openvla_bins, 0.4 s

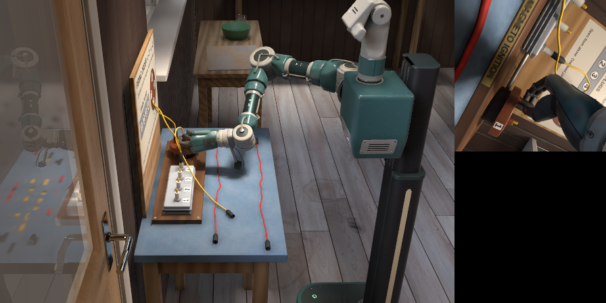R -148 -39 1912, -66 -22 72, -74 34 -58, 11, tips 15 32 125, 25 58 126, 7 58 126, -10 43 56, -22 42 51. Base. Camera 1001, 0 -87 -49

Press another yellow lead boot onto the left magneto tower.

128 128 128 128 128 128 52 128 123 128 128 134 128 128 134 128 128 128 129 128 128 129 128 128 128
